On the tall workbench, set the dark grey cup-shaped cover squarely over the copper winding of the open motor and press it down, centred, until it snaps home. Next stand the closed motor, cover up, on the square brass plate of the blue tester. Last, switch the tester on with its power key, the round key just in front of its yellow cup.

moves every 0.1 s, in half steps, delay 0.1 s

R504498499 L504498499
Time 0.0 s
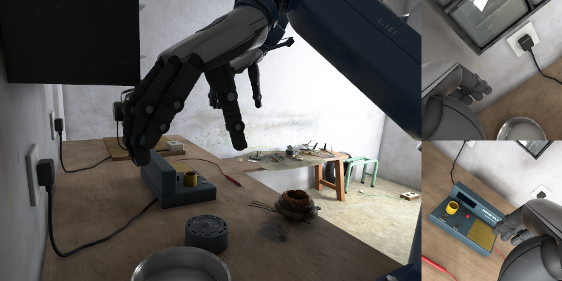C513 R526521485501600500410501456136t521485675i530648677m506649678r482650673l460647646e610384558 L494523349500600499590501544136t521515675i530352677m506351678r482350673l460353646e606527324

hold
Ri501500500m501500500r500485502l500497502
Ri503500500m502500500r501441491l502469509
Ri503500500m503500500r502416458l509424494
Rr503430424l510414454
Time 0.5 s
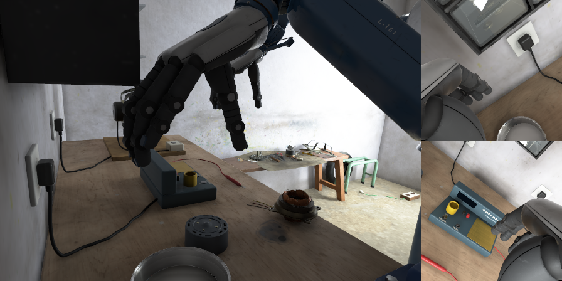C513 R526521485501600500410501456136t521485675i532648677m508649678r483588661l464609655e610384558 L494523349500600499590501544136t521515675i530352677m506351678r482350673l460353646e606527324

Rr501468434l506445436
Rr501494466l501486452
Ri501500500r501500492l500501478
Rr501500498l501500494
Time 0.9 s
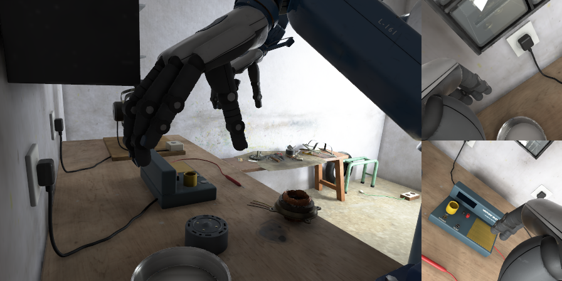C513 R526521485501600500410501456136t521484675i533648677m509649678r485556596l469554591e610384558 L494523349500600499590501544136t521515675i530352677m506351678r482350673l460353646e606527324

Rr501501498l501500497e491508504
Rl501501498e494518516
Rl501501498e496526524
Re496530526
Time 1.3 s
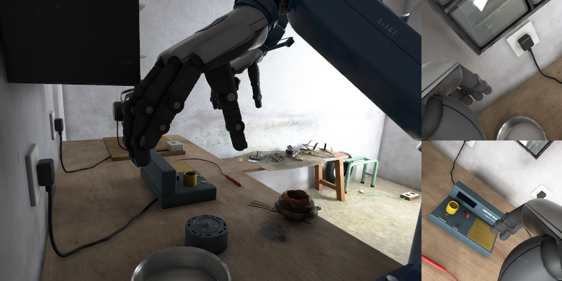C513 R526521485501600500410501456136t521484675i534648677m509649678r486557594l470555586e611387561 L494523349500600500590501544136t521515675i530352677m506351678r482350673l460353646e606527324

Rl500500499e497534528
Re497536528
Re497538530
Re497540530
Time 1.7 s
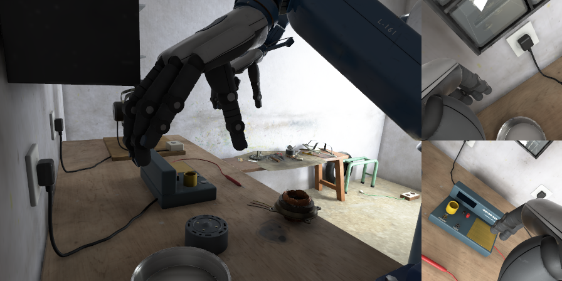C513 R526521485501600500410501456136t521484675i534648677m509649678r486557594l470555585e613394567 L494523349500600500590501544136t521515675i530352677m506351678r482350673l460353646e606527324

Re495542530
Re495544530
Re495548530
R502496499e497548530
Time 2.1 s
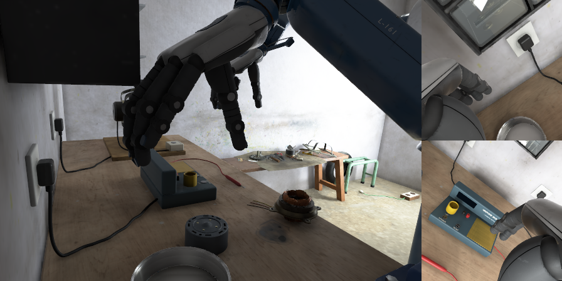C513 R526521485501600500410500456136t521484675i534648677m509649678r486557594l470555585e614402573 L494523349500600500590501544136t521515675i530352677m506351678r482350673l460353646e606527324

Re497550528
Re497550528
Re494552526
Re494550524
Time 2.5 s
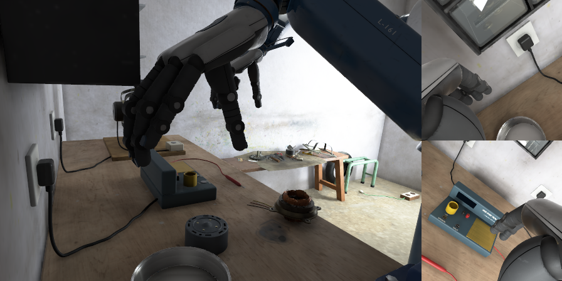C513 R526521485501600500410500456136t521484675i534648677m509649678r486557594l470555585e615409578 L494523349500600500590501544136t521515675i530352677m506351678r482350673l460353646e606527324

R504498499e493550522
Re493550520
R501500487500496500500t500503501i500494501m500497500e482550517 L505496497
R497506464500490500500t500506501i500492501m500493500e453556510 L506496492e500492485
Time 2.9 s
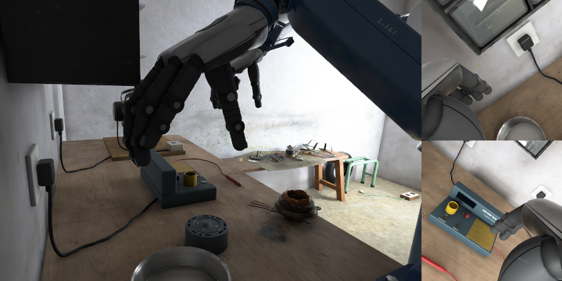C513 R526521484501600500411500455136t521485675i534647677m509649678r486557594l470555585e615421583 L494523349500600499590501544136t521515675i530352677m506351678r482350673l460353646e606527324

R488512437502482501500t500509501m500491500 L510496483e505486470
R482518414502474501500i500495500m500495500 L511496472e507482457
R479518404500466500500t500505500m500495500 L516494465e511480448
R482518407498464501500t500505501i500497500l501500499 L519492462e514476443
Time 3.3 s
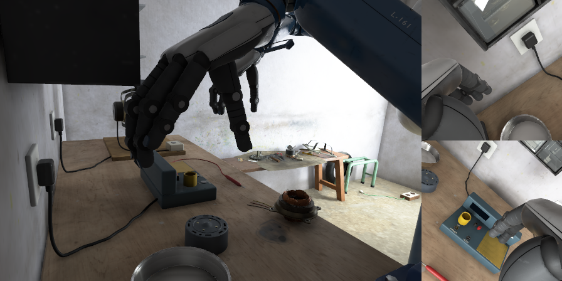C513 R522525469501600501420501440123t521494676i534638678m509640678r486557594l470555585e597438583 L496523344500600499590501544136t521515675i530352677m506351678r482350673l460353646e609524315

R485514417499464502500t500502500i500499500m500499500l501500500 L521488461e516474442
R486514423499464502500t500503500i500499500m500499500 L523488461e518474444
R487512425498462501500t500499500i500501500 L522490459e518472444
R484514423498462501500 L521492462e519472447
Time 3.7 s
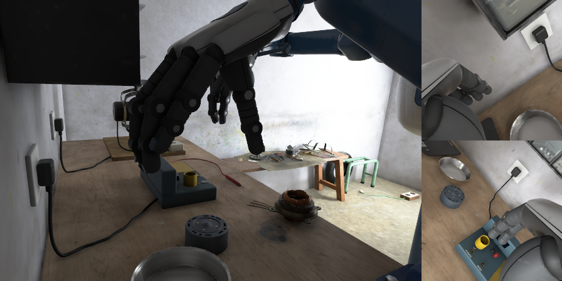C513 R519528452501600501439501421118t522497677i534636678m509638678r486557594l470555585e581465578 L500521337499600499590501544136t521515675i530352677m506351678r482350673l460353646e613519303

R484516423499460502500 L520494464e517480461
R485514425501460502500 L514494474
R485514427500460500500 L510496483
R485512427500462500500 L507496494
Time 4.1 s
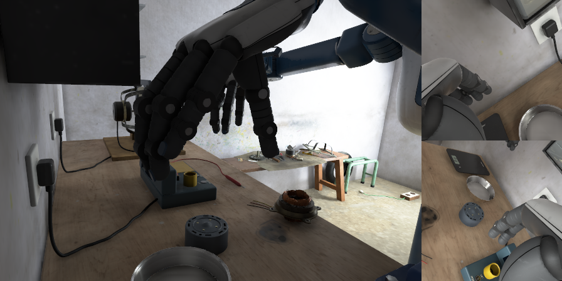C513 R515532437500600501464501407120t521496677i534638678m509638678r486557594l470555585e567490564 L503521331499600499590501544136t521515675i530352677m506351678r482350673l460353646e616516297

R487514427498462501500 L505496497
R487512427499462502500
R487514427501460502500
R484514423501460502500
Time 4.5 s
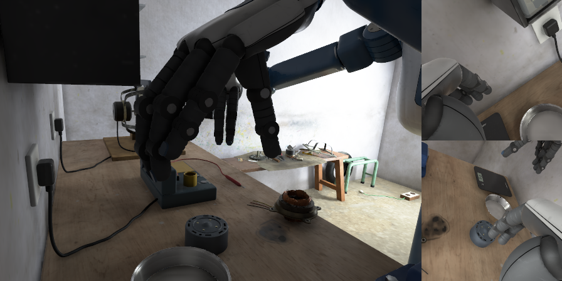C513 R512535422500600501493501400120t521496677i534638678m509638678r486557594l470555585e555504546 L503521331500600499590501544136t521515675i530352677m506351678r482350673l460353646e616516296

R484516422498462501500
R483518418498462501500
R482522416499462502500
R482530407501462502500
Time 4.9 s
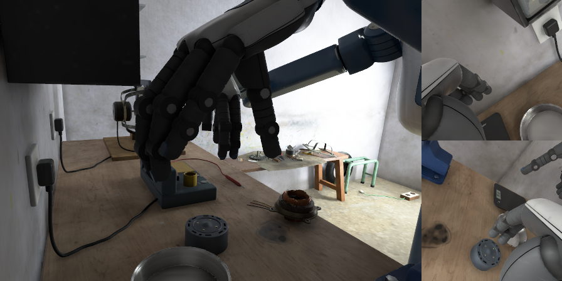C513 R508540404501600500521500402120t521496677i534638678m509638678r486557594l470555585e546512525 L503521331500600499590501544136t521515675i530352677m506351678r482350673l460353646e616516296

R479538404501464502500
R479548402499470502500
R481556410499478502500
R487556425
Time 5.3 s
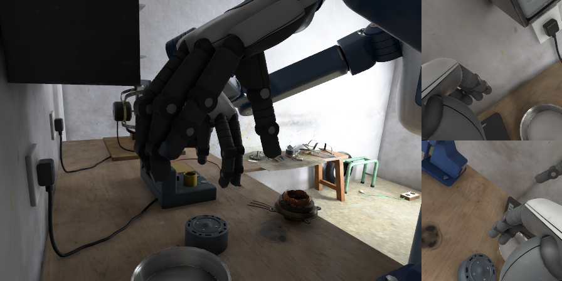C513 R503550385501600500543500410120t521496677i534638678m509638678r486557594l470555585e539517501 L503521331500600499590501544136t521515675i530352677m506351678r482350673l460353646e616516296

R490548445
R495528472
R500508492
hold
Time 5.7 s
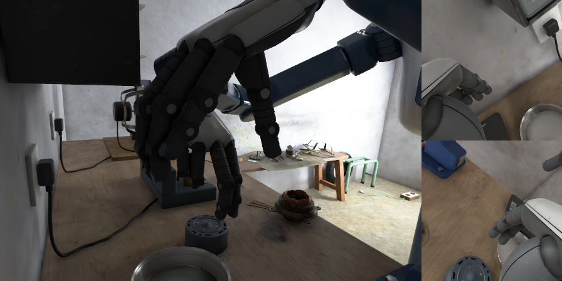C513 R502558377501600500544500410120t521496677i534638678m509638678r486557594l470555585e539519494 L503521331500600499590501544136t521515675i530352677m506351678r482350673l460353646e616516296

hold
hold
R502498499500500500500
L504496499
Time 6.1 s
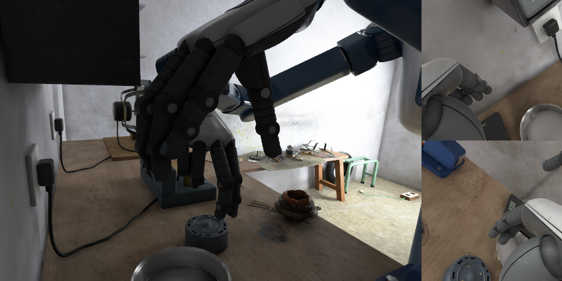C513 R502557377500600500544500410120t521496677i534638678m509638678r486557594l470555585e539519494 L503521331500600499590501544136t521515675i530352677m506351678r482350673l460353646e616516296

hold
hold
hold
R502520499i500499500m500498500e500502494 L504498499
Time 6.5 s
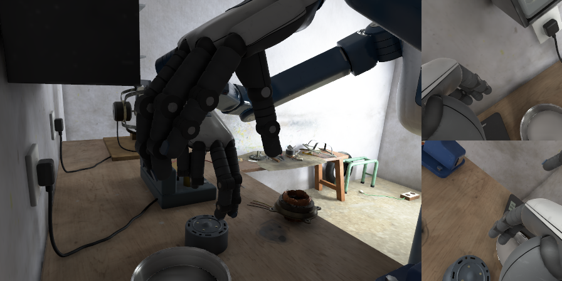C513 R502557377500600500544500410120t521496677i534638678m509638678r486557594l470555585e539519494 L503520331500600499590501544136t521515675i530352677m506351678r482350673l460353646e616516296

R499544498t500503500i500495500m500495500
R499562498
R499562498t500503500i500496500m500495500
R502554499t500503500i500496500m500495500
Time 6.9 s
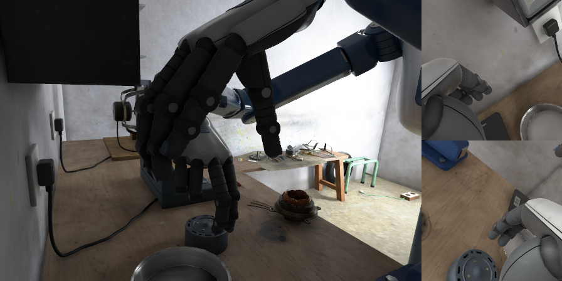C513 R501569377501600500544500410112t522499677i534633678m509632678r486557594l470555585e541522494 L503520331500600499590501544136t521515675i530352677m506351678r482350673l460353646e616516296

R502538499t500503500i500495500m500495500
R502528501m500495500
R502520501t500503500i500495500m500495500
R502510499i500495500m500495500
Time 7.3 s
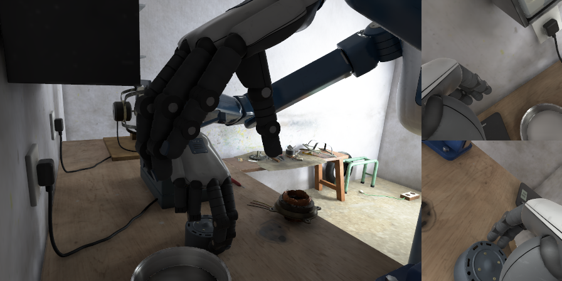C513 R501576377500600500544500410103t522502677i534627678m508626678r486557594l470555585e543525494 L503520331500600499590501544136t521515675i530352677m506351678r482350673l460353646e616516296

Rt500503500i500495500m500495500
Ri500495500m500495500
Rt500502500i500495500m500495500
Rt500503500i500495500m501495500
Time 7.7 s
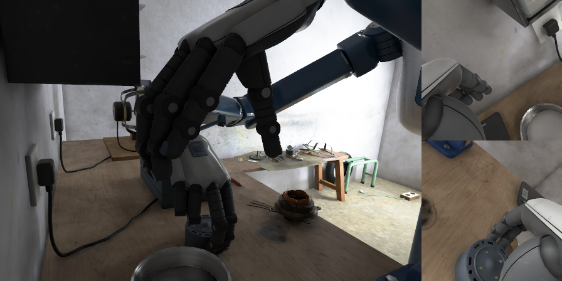C513 R501576377500600500544500410094t522505677i534621678m508620678r486557594l470555585e543525494 L503520331500600499590501544136t521515675i530352677m506351678r482350673l460353646e616516296

Ri500495500m501495500
Rt500503500i500495500m500495500
Rt500503500i500495500m500495500
Rt500505500i500497500m500497499l500500499
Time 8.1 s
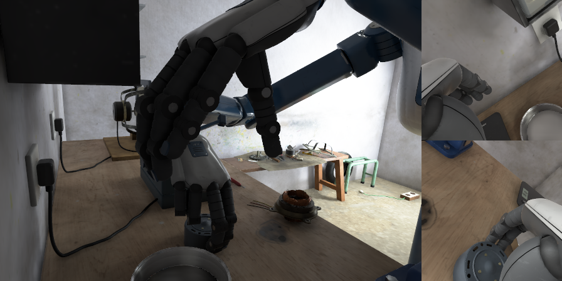C513 R501576377500600500544500410087t522507677i534616678m509615678r486557594l470555585e543525494 L503520331500600499590501544136t521515675i530352677m506351678r482350673l460353646e616516296

Rt500521499i499491499m500491498r499500497l500501497
Rt501537496i499484498m499484496r500500496l501500496
Rt502541495i498481498m499482496r500500496l501501496
R504496499t503542494i498478497m499478495r500500496l501501496
R506494498i498477497m500478495r500500496l501501496
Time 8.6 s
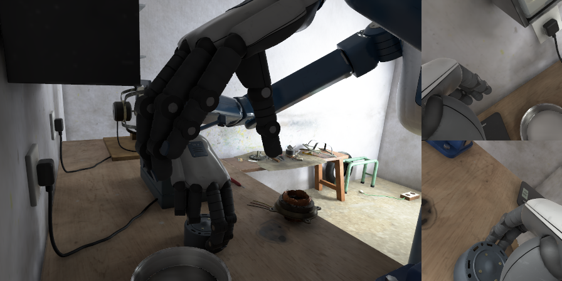C513 R501577377500600500544500410083t521511677i534615678m508614678r486557589l470556580e543525494 L503520331500600499590501544136t521515675i530352677m506351678r482350673l460353646e616516296

Rt503542494r500501496l500501497
Rr500501496l500501497
Rr499501496l500501497
hold
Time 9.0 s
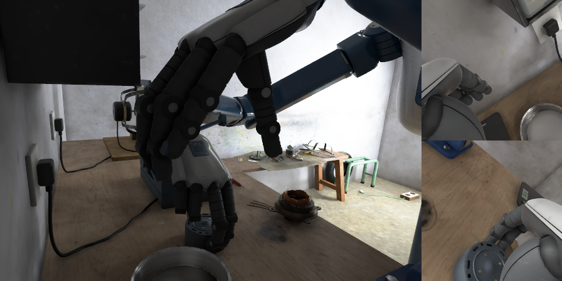C513 R501576377500600500544500410083t521510677i534615678m509614678r486558584l470558576e543525494 L503520331500600499590501544136t521515675i530352677m506351678r482350673l460353646e616516296

R502482499r499501497l500501497
R504452499
R507420502
R514400507r500502498l500501499
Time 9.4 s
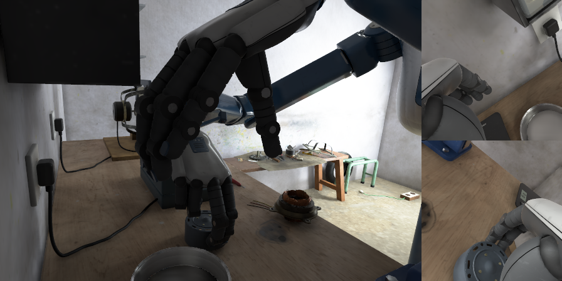C513 R501573377500600500544500410083t521510677i534615678m509614678r486559581l469559573e542524494 L503521331500600499590501544136t521515675i530352677m506351678r482350673l460353646e616516296

R531404515
R561430528e497482538
R585464542
R598488551
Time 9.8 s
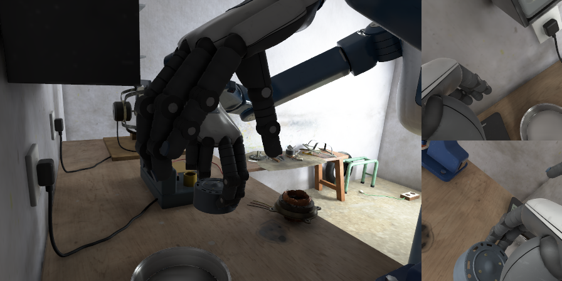C513 R510554381499600500544500410083t521510677i534615678m509614678r486560579l469560572e541519504 L503521331500600500590500544136t521515675i530352677m506351678r482350673l460353646e616516296

R600496553
R603500554501498498500
R604500552
R604502552
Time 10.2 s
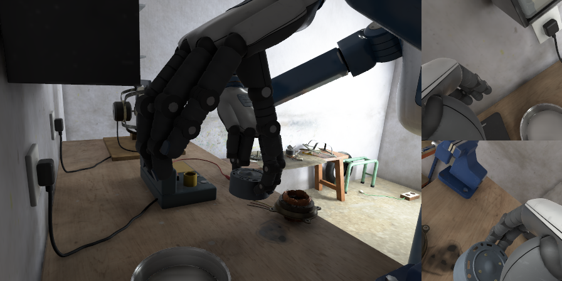C513 R530553393498600499544500410083t521510677i534615678m509614678r486560579l469560572e548520520 L503520331500600499590501544136t521515675i530352677m506351678r482350673l460353646e616516296

R602502550
R600502551
R590506545
R573516535
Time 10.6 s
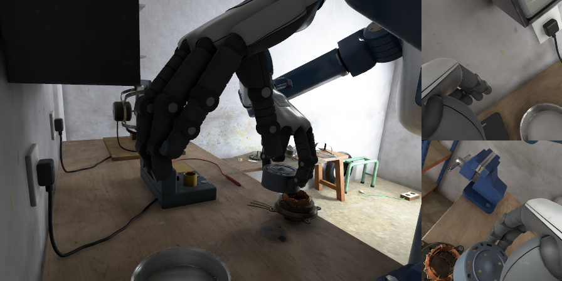C513 R550553403498600500544500410083t521510677i534615678m509613678r486560579l469560572e555519534 L503520331500600499590500544136t521515675i530352677m506351678r482350673l460353646e616516296

R549518522
R523512510
hold
hold
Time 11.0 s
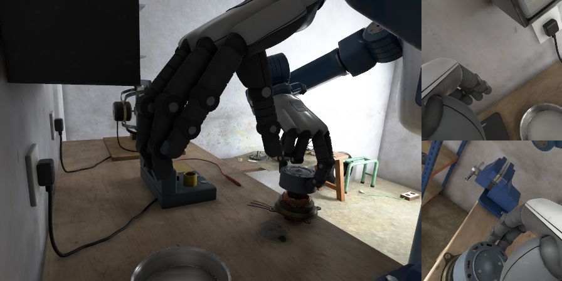C513 R558556408499600500544500410083t521510677i534615678m509614678r486560579l469560572e558519538 L503520331500600499590501544136t521515675i530352677m506351678r482350673l460353646e616516296

hold
R504496499
hold
R504502493504500501500
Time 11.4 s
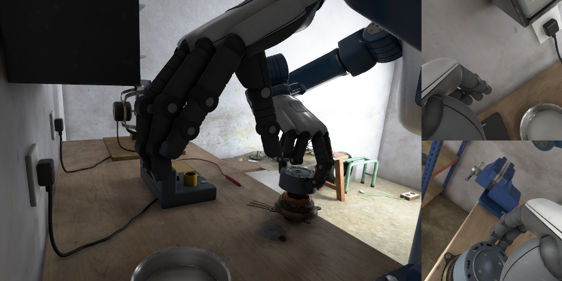C513 R558556408500600500544500410083t521510677i534615678m509614678r486560579l469560572e558519538 L503520331500600499590501544136t521515675i530352677m506351678r482350673l460353646e616516296

R504510484507500502500
R504518483509500504500t504543494r500501500
R505522488511500503500
R506522492509500504500
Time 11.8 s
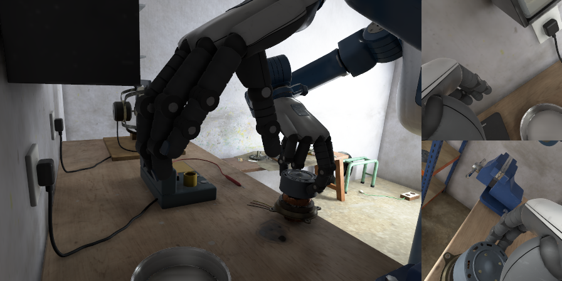C513 R558559406499600504544504410083t521510677i534615678m509613678r486560579l469560572e556521533 L503520331500600499590501544136t521515675i530352677m506351678r482350673l460353646e616516296

R507520496507500504500
R506516498
R504510499501504502500
R499506502496510501500
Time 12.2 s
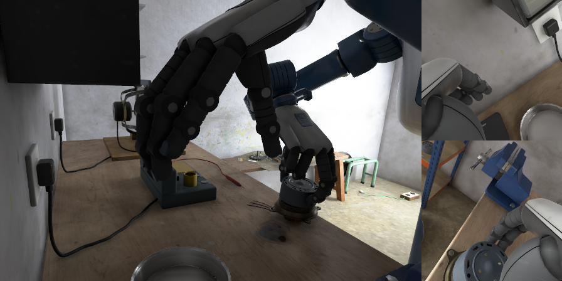C513 R558564405497599510544510411083t522510677i534615678m509613678r486561580l469560572e555523530 L503520331500600499590501544136t521515675i530352677m506351678r482350673l460353646e616516296

R498502507491512498500
R496500507489514497500
R495500505489516497500
R500498506493516498500
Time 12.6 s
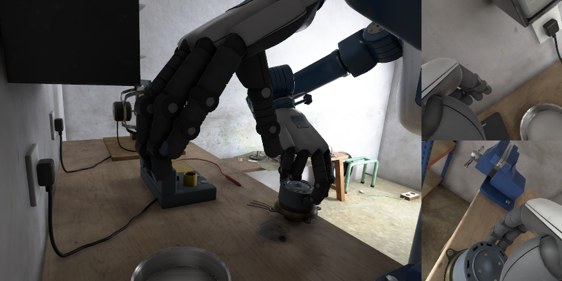C513 R557565406499600504535504407083t522510677i534615678m509613678r486561580l469560572e559523537 L503520331500600499590501544136t521515675i530352677m506351678r482350673l460353646e616516296

R506498507496516499500
R502498501498516501500
R498500499498516501500
R500498500498516501500
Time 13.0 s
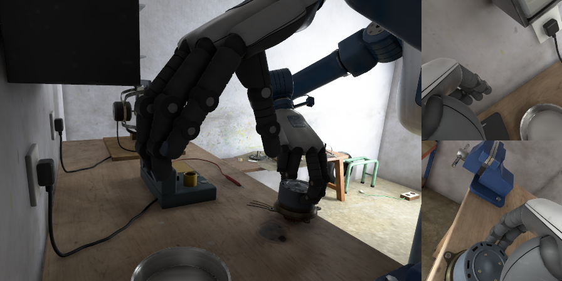C513 R557565406500600501524501403083t522510677i534615678m509613678r486561580l469560572e562523540 L503520331500600499590501544136t521515675i530352677m506351678r482350673l460353646e616516296

R505498503498518501500
R502498501500518500500
R499498498500516500500
R499500498500514500500
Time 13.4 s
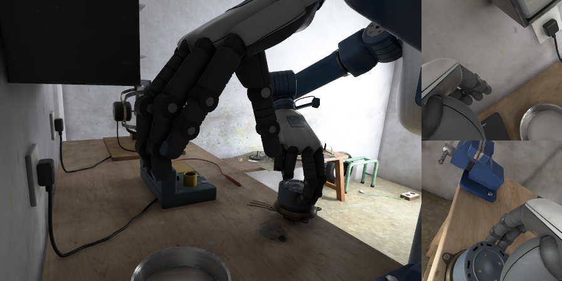C513 R557565407501600500512500401083t522510677i534615678m509613678r486561580l469560572e564523543 L503520331500600499590501544136t521515675i530352677m506351678r482350673l460353646e616516296

R502500499501514502500
R502500501501510502500
hold
hold
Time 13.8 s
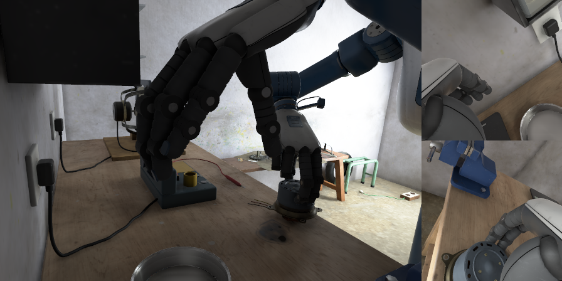C513 R557565407500600500505500400083t522510677i534615678m509614678r486561580l469560572e565523543 L503520331500600499590501544136t521515675i530352677m506351678r482350673l460353646e616516296

hold
R504502499
R506506498501500502500
R506510498
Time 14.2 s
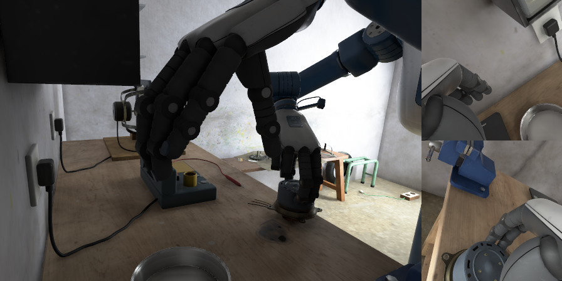C513 R557566407500600500505500400083t522510677i534615678m509613678r486561580l469560572e565523543 L503520331500600499590501544136t521515675i530352677m506351678r482350673l460353646e616516296

R506514498
R504518499
R504520499
R504516499
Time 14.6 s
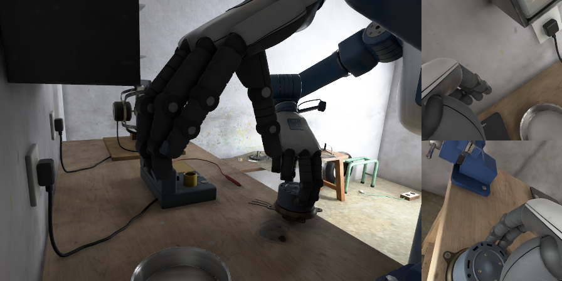C513 R557568407499600500505500400083t522510677i534614678m509613678r486561580l469560572e566524543 L503520331500600499590501544136t521515675i530352677m506351678r482350673l460353646e616516296

hold
R504514499500500500500t502543494i498479497
hold
R504510501
R504486501
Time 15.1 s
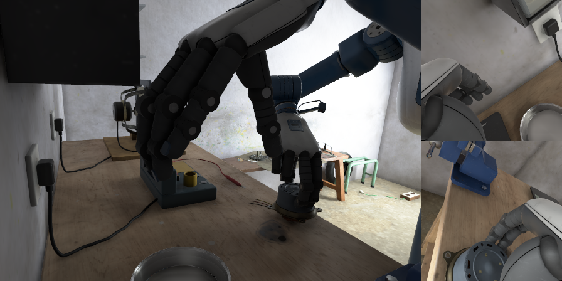C513 R557568407499600500504500400083t522509677i534614678m509613677r486561580l469560572e566524543 L503520331500600499590501544136t521515675i530352677m506351678r482350673l460353646e616516296

R504458501
R502418499
R499384502
R487372512500502500500
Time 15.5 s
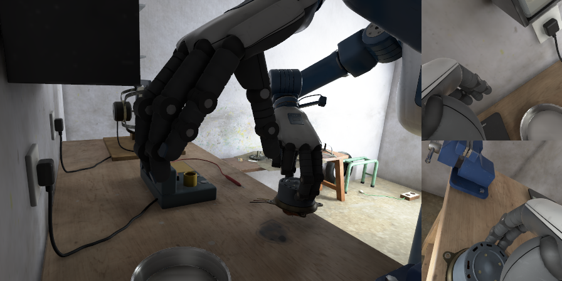C513 R556558407500600500504500400083t521510677i534614678m509613678r486561580l469560572e562520543 L503521331500600499590500544136t521515675i530352677m506351678r482350673l460353646e616516296

R471384524
R445418541500504500500
R423452555
R411478564502504499500
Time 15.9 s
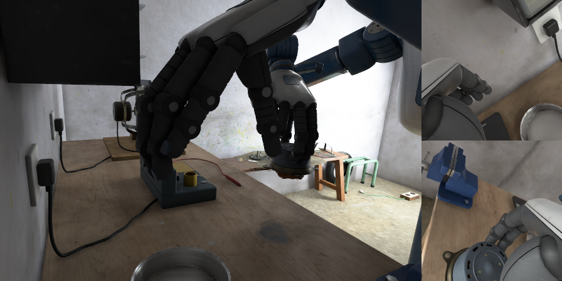C513 R548539413499600500502500400083t522509677i534614678m509613678r486561580l469560572e560509549 L503520331500600499590501544136t521515675i530352677m506351678r482350673l460353646e616516296

R410488567502504499500
R412492566502506499500
R410490567
R412490566501504502500
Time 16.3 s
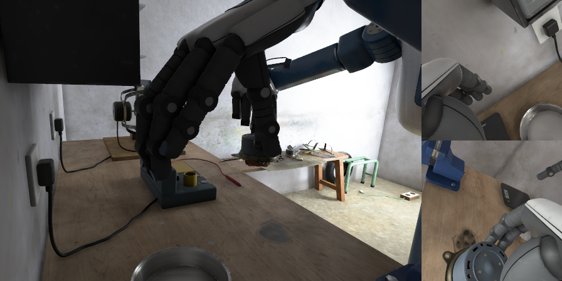C513 R529538427500600500500500400083t522510677i534614678m509613678r486561580l469560572e564500557 L503520331500600499590501544136t521515675i530352677m506351678r482350673l460353646e616516296

R412490566501506502500
R412492566
R412492566502504501500
R412492566502504501500
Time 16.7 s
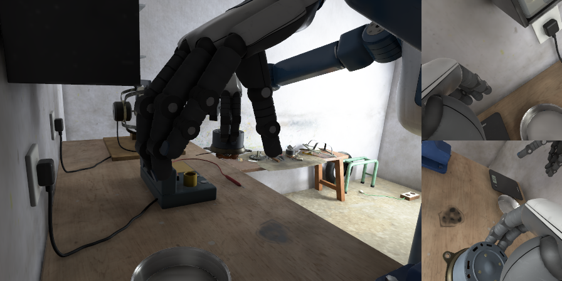C513 R509538441500600499497499400083t521510677i534614678m509613678r486561580l469560572e566496561 L503520331500600499590501544136t521515675i530352677m506351678r482350673l460353646e617516296

R414490566502504501500
R414490566502504501500
R414492566502504501500
R417502563e477510475
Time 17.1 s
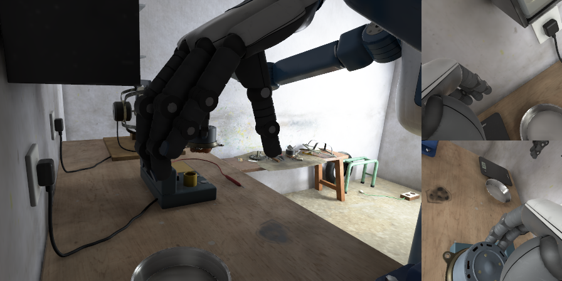C513 R492539453500600499495499400083t522510677i534614678m509613678r486561580l469560572e565496561 L503520331500600499590501544136t521515675i530352677m506351678r482350673l460353646e617516296

R426514556e476512473
R448530538
R472536520
R495524505
